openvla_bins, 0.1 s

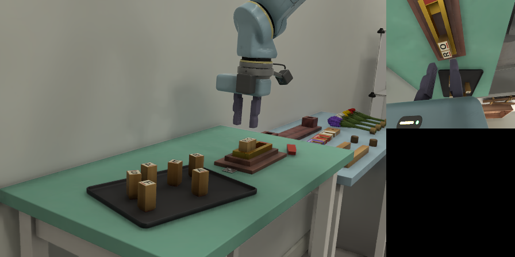R 115 -15 872, -5 97 22, 80 17 -58, 26. Camera 268, 5 -97 -22

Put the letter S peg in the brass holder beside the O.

116 129 115 128 137 130 92
